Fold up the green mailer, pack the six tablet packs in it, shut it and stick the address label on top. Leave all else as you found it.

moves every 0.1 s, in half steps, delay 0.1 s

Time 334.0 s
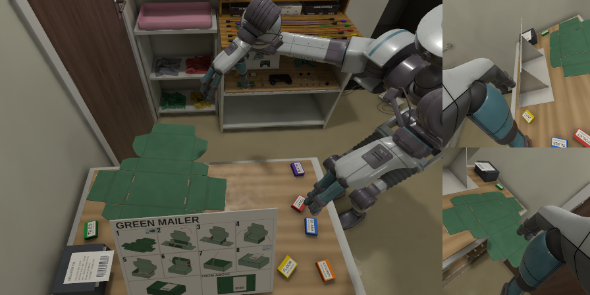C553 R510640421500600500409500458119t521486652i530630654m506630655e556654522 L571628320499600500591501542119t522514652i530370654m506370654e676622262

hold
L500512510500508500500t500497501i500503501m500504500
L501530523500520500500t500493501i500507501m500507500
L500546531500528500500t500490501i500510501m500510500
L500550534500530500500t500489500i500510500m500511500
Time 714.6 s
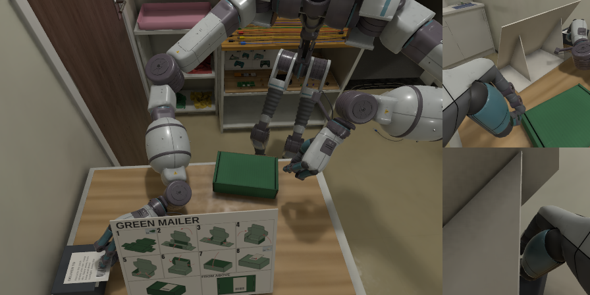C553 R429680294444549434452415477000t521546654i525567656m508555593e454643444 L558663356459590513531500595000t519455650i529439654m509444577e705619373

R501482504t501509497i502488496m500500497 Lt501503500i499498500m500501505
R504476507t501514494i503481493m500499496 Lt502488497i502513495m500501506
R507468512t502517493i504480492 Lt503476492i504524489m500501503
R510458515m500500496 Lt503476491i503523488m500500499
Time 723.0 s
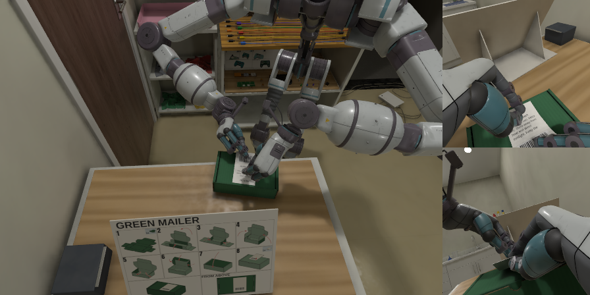C553 R525677380553529420444441441000t522550652i528563655m508556579e432647512 L527675361459591513530500595000t520454650i530440654m509445578e672633360

Rt511526489 L500536500t500506501m500500503
Ri505473487 L500526500t501497500i500504499m500501506
Ri505474488 L500520500t502483496i503518493
Rt512525489i505475488 L500522500t503474491i504527487m500500501
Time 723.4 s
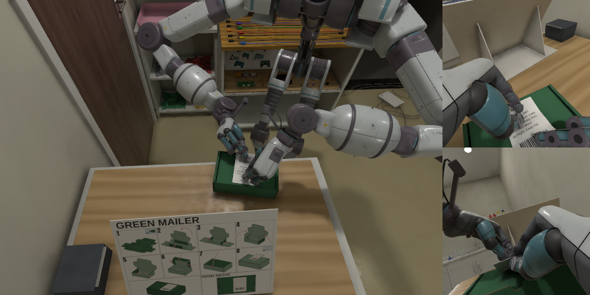C553 R525677379553529421444441441000t520550652i525563654m508556579e432647512 L527680361459590513530500595000t522453650i531440654m509445582e672635361

Rt506512496i502488495 L498520501t502479492m500499498
Rt500499500i500499500 Lt501486495i499515493m500500497
Ri500501500 Lt502490496i503513494m500500497
Rt501499500 Lt503488496i504516493m500500499
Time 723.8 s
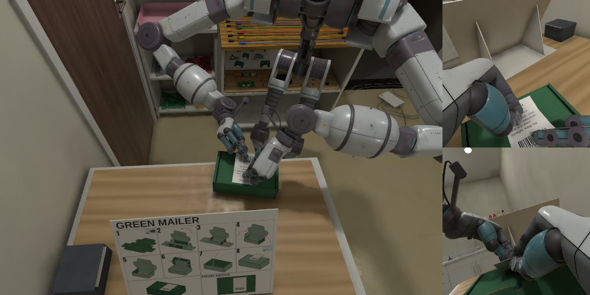C553 R525677380553529420444441441000t519548652i525563655m508556579e432647512 L526680361459590513530500595000t519452649i527440653m509445580e672636361

Rt501500500i500501500 Lt504487496
Rt501500500i499505501 Lt502486496i499517492m500500501
Rt502496500i498512501m500500501 Lt505484495
Rt503490500i499513498m500499506 Lt505483495i505521490
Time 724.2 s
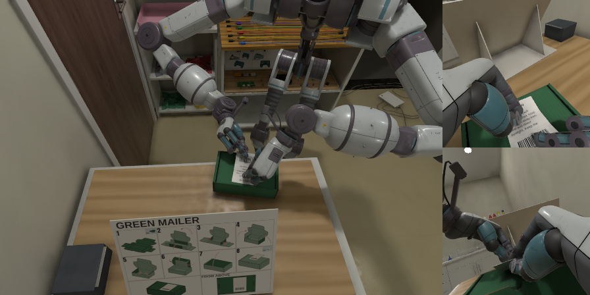C553 R525677380553529420444441441000t519546652i525565655m508556579e432647512 L526680361459590513530500595000t519452649i526440653m509445580e672636361

Rt503487500i497520499m500500507 Lt505482494i505522489
Rt504487501i499510500m500499504 Lt505481494i505523489
Rt503491500i499504501m500498505 Lt505480493i505524488
Ri500498501m500499506 Lt506479493i505525487m500500499
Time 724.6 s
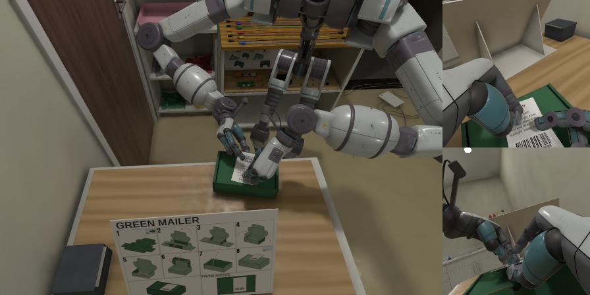C553 R525677379553529420444441442014t521532653i523581654m509554586e432647512 L526680361459590513530500595000t518451650i526441653m509445580e672636361

Rt503496500m500500507 Lt506478493i505526487
Rt503498501m500500503
Rt503499501m500500502 Lt506478492
Rt503500501 Li505527486
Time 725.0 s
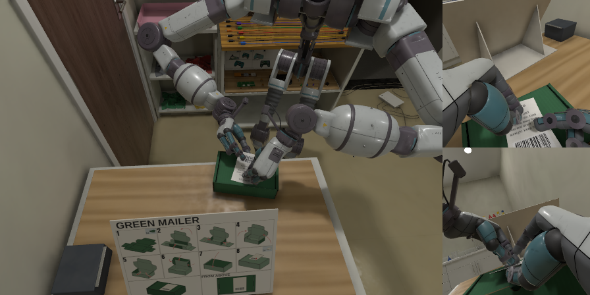C553 R525677380553529420444441442015t521531653i523579655m509554592e432647512 L526680361459590513530500595000t518451650i526440654m509445579e672636361

Rt503500501
Rt503501501
hold
Rt502501501 Lm500499499
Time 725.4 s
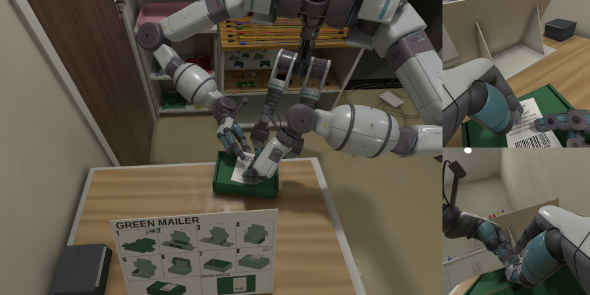C553 R525677380553529420444441442013t523533654i523579655m509554593e432647512 L526680361459590513530500595000t518451650i526440654m509445579e672636361

R501500507t501500500 Lt505486495i504520491m500499497
R502498522t501500500 Lt504493498i503512495m500499497
R502494543504498505500t500501500 Lt503499500i502506498m500499497
R499488568506494513500t502499500e481448552 Lt502505501i501500500
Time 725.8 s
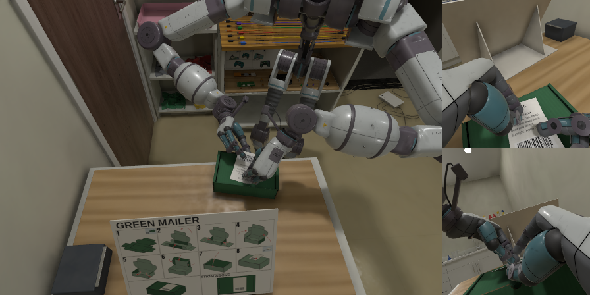C553 R525677383553530421445441441009t519537653i523579655m509554593e431646514 L527680361459590513530500595000t520453651i529441654m509443576e672636361

R480474579509488521500t504493500i499503500 Lt502492497i500511495m500501503
R452458573513486525500t506487500i499507500 Lt502474491i503519490m500502505
R425450557516484526500t506484499i499508499 Lt501465488i503518490m500501504
R412448531516486526500t502488499 Lt500467488i503517490m500500501
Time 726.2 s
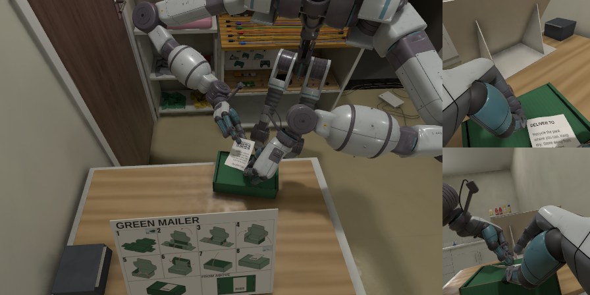C553 R517671397552544427459438433023t524526653i522585655m509554593e426627531 L527680362459590514531499595000t524459653i527446652m509445580e672636362

R408452514515486524500t501492499 Lt501468488
R406452505513486525500 Lm500500499
R403454502514486527500t499499500
R403454502514486527500t499502500 Lt501468489i504520490
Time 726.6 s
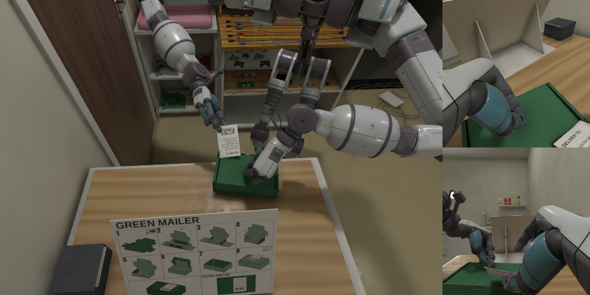C553 R499662400549560437477439424032t524518652i522588654m509554593e427608547 L527680362459590514531499595000t524459653i527445652m509444579e672636362

R426466501511490520500t498503501 Lt501469488i504519490
R460484499t498504501 Lt501470488
Rt498504501 Li505519489
R498504494500500500500t499504500 Lt501471488i505518490
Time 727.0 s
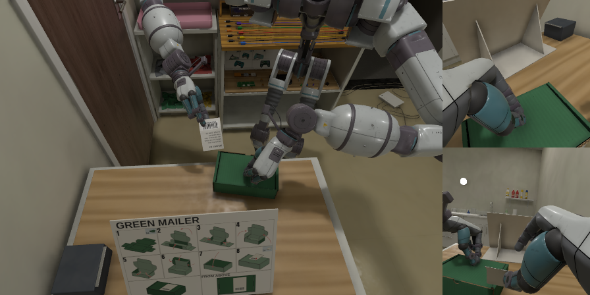C553 R489657401547567442486441420028t522523653i522588654m509554593e428602553 L527680362459590514531499595000t524458653i526444652m509445579e672636362

Rt499503500 Lt501472488i505517490
Rt499503500 Lt500473488i505517490
R499502496 Lt500474488i505516490
Lt500475488
